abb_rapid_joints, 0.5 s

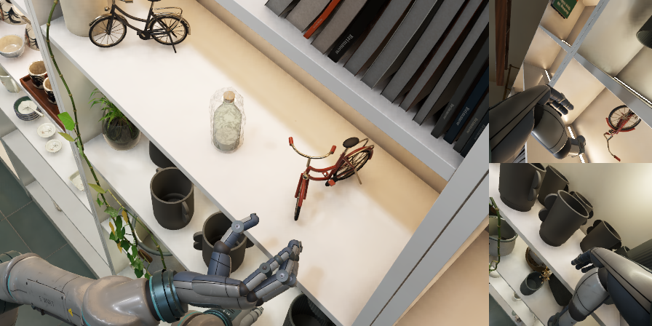R joints 159 52 71 117 77 106 -153, 409 -123 40, 0 0 -100, 100 0 0, 93, tips 15 -10 122, 21 103 119, 4 105 123, -13 105 119, -28 101 98. L joints 155 1 103 58 -93 -53 -29, 405 -180 468, 95 -1 31, 3 100 -4, 52, tips 15 -14 122, 21 -81 123, 4 -81 123, -13 -82 119, -28 -83 106. Torso joints 842. Camera 95 -308 1098, 50 29 -82, 58 -81 7
T_ROB_R: MoveAbsJ [159.1,52.0,70.7,116.6,76.6,106.0,-152.8], vmax, fine, tool0;
T_ROB_R: g_MoveTo 93.1;
T_ROB_R: Set_thumb [14.8,-9.7,122.0];
T_ROB_R: Set_index [21.3,103.4,119.1];
T_ROB_R: Set_middle [3.9,105.1,122.9];
T_ROB_R: Set_ring [-12.6,105.4,119.5];
T_ROB_R: Set_little [-28.4,101.5,98.4];
T_ROB_L: MoveAbsJ [155.0,1.4,102.8,58.1,-92.9,-53.1,-29.2], vmax, fine, tool0;
T_ROB_L: g_MoveTo 51.9;
T_ROB_L: Set_thumb [15.2,-13.8,121.5];
T_ROB_L: Set_index [20.9,-80.6,122.7];
T_ROB_L: Set_middle [3.8,-80.9,122.7];
T_ROB_L: Set_ring [-12.8,-81.7,119.5];
T_ROB_L: Set_little [-27.8,-83.2,106.1];
Set_torso [841.6];

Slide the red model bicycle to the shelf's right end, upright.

Stop;
